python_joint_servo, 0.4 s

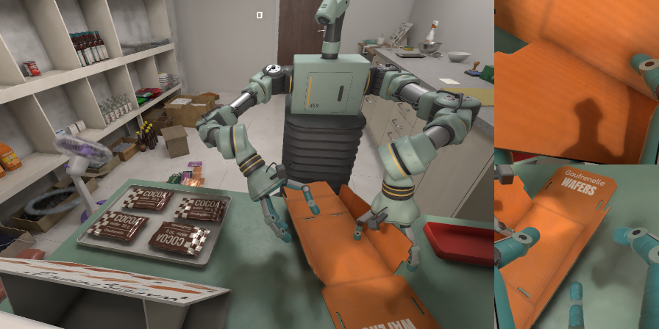R joints 70 36 -55 80 -113 71 -91, 680 -126 115, 44 64 -63, 40 -77 -50, 93, tips 0 -55 146, 47 27 147, -48 27 147. L joints 92 13 -96 62 -132 110 -91, 632 119 30, 9 17 -98, -25 -95 -19, 130, tips 0 73 147, 63 -36 147, -63 -36 147. Torso joints 268. Base. Camera 1050 -168 527, -81 -14 -56, -15 99 -3
right.servo_j([1.225, 0.624, -0.956, 1.394, -1.973, 1.244, -1.590])
right.gripper.move(0.093)
right.move_thumb(0.000, -0.055, 0.146)
right.move_index(0.047, 0.027, 0.147)
right.move_middle(-0.048, 0.027, 0.147)
left.servo_j([1.603, 0.224, -1.671, 1.086, -2.299, 1.912, -1.586])
left.gripper.move(0.130)
left.move_thumb(0.000, 0.073, 0.147)
left.move_index(0.063, -0.036, 0.147)
left.move_middle(-0.063, -0.036, 0.147)
torso.move(0.268)
base.move(0.000, 0.000, 0.000)

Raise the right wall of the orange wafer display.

right.servo_j([1.081, 0.836, -0.937, 1.783, -1.989, 1.262, -1.617])
right.gripper.move(0.098)
right.move_thumb(0.000, -0.058, 0.146)
right.move_index(0.049, 0.028, 0.147)
right.move_middle(-0.050, 0.028, 0.147)
left.servo_j([1.596, 0.205, -1.701, 1.083, -2.318, 1.917, -1.582])
left.gripper.move(0.132)
left.move_thumb(0.000, 0.075, 0.147)
left.move_index(0.063, -0.036, 0.146)
left.move_middle(-0.064, -0.036, 0.147)
